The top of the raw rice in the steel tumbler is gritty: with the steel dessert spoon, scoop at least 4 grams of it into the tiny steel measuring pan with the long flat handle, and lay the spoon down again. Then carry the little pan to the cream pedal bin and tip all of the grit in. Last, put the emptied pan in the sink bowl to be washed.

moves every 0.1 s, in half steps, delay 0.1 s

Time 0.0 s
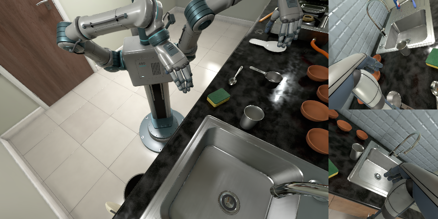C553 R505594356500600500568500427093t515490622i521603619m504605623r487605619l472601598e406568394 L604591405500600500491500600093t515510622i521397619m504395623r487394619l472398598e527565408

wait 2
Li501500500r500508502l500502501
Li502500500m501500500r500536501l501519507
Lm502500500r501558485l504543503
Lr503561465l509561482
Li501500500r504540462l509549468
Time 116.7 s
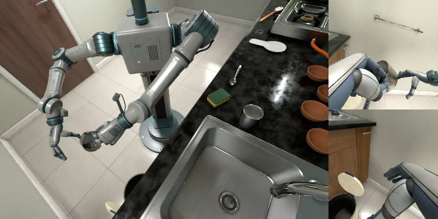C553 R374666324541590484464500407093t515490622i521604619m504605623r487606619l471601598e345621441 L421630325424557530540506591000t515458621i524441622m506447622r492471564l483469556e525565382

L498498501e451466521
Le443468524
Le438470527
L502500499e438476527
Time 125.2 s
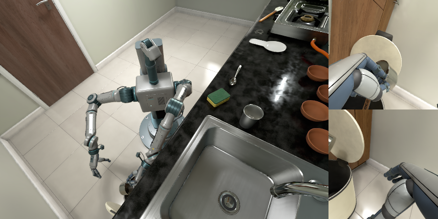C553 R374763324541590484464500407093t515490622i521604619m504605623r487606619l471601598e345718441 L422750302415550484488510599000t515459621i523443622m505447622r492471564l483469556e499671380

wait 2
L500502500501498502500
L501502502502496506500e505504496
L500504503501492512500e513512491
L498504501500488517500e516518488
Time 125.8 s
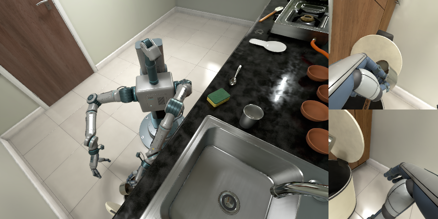C553 R374764324541590484464500407093t515490622i521604619m504605623r487606619l471601598e345718441 L422750302414549484487509599000t515459621i523443622m505447622r492471564l483469556e500671380

L497506502502484523500e518528484
L498506504503480528500e528538480
L498508504504478529500e534546478
L498508504504478529500m499514492e528550480
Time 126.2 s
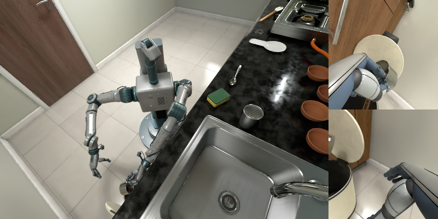C553 R374764324541590484464500407093t515490622i521604619m504605623r487606619l471601598e345718441 L422751302410534474474504596000t515459621i523443622m505447622r492471564l483469556e504677377

L498506504504478529500e511542487
L498506504502478530500
L496508505502478530500m497515491e494540495
L497508507502478530500e500550493
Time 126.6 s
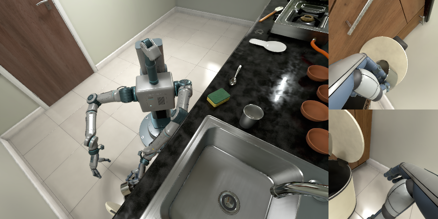C553 R374764324541590484464500407093t515490622i521604619m504605623r487606619l471601598e345718441 L421751303410515459458494590000t516459621i523443622m508447622r492471564l483469556e507686374

L501506504502480530500e501548494
L504508505499482530500
L505506506497486530500
L507504507493490527500
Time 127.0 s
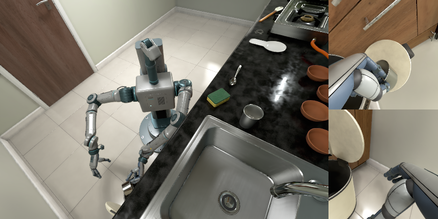C553 R374764324541590484464500407093t515490622i521604619m504605623r487606619l471601598e345718441 L422752303416496446447482583000t515459621i523443622m506447622r492471564l483469556e506696373

L512504506488494528500e503546500
L515506507483498527500e508554501
L519506506480500527500e498546504
L517506507480502527500e495544506
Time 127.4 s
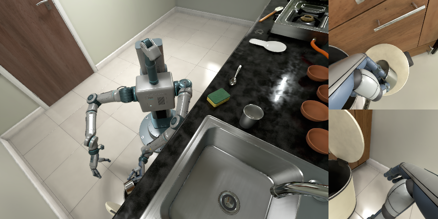C553 R374764324541590484464500407093t515490622i521604619m504605623r487606619l471601598e345718441 L424752304422474443447477582000t515459621i523443622m506447622r492471564l483469556e506705373

L516506508481502528500e497548510
L517506507482502526500e497554510
L516508505482500526500e488548514
L515508504482500526500e483550517
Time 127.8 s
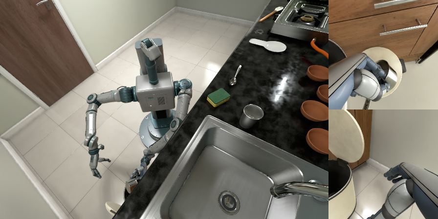C553 R374764324541590484464500407093t515490622i521604619m504605623r487606619l471601598e345718441 L429753306429451449453479586000t515459621i523443622m506447622r492471564l483469556e505715375

L512506506483502525500e484552519
L512506506484502522500e486548522
L508506504487500517500
L506504501491500511500
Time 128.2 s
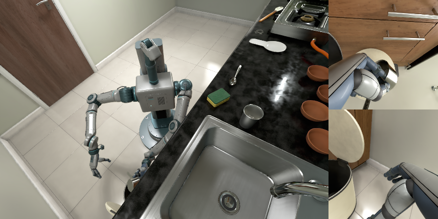C553 R374764324541590484464500407093t515490622i521604619m504605623r487606619l471601598e345718441 L432754307438435456456482588000t515459621i523443622m506447622r492471564l483469556e502726379

L503502500
L503500500500500503500
hold
hold
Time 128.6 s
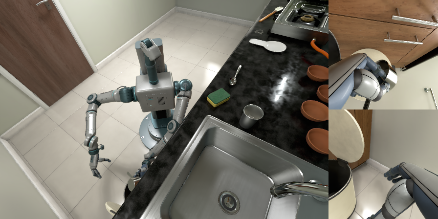C553 R374764324541590484464500407093t515490622i521604619m504605623r487606619l471601598e345717441 L433754308443428460458484589000t515459621i523443622m506447622r492471564l483469556e500729381

hold
hold
hold
hold
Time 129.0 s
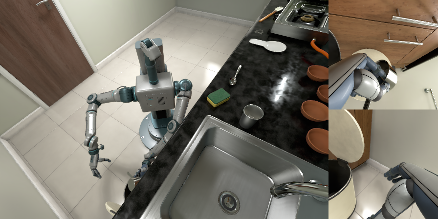C553 R374764324541590484464500407093t515490622i521604619m504605623r487606619l471601598e345717441 L433754308443428460458484589000t515459621i523443622m506447622r492471564l483469556e500729381

R500498500 L500498500
R500494500 L500492500
R500486500e500488500 L500486500e500488500
R500480500e500478500 L500480500e497480502
R500474500e500470500 L498472501e497474502
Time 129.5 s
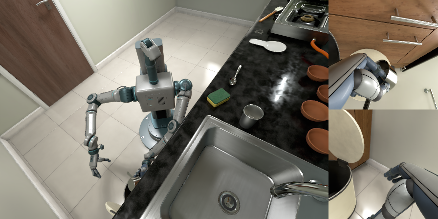C553 R374762324541590484464500407093t515490622i521604619m504605623r487606619l471601598e345717441 L433753308443428460458483589000t515459621i523443622m506447622r492471564l483469556e500727380

R500470500e500466500 L498468501e498470501
R500462500e500460500 L500462500e498462501
R500454500e500456500 L500456500e500456500
R500450500e500456500 L500450500e502452496
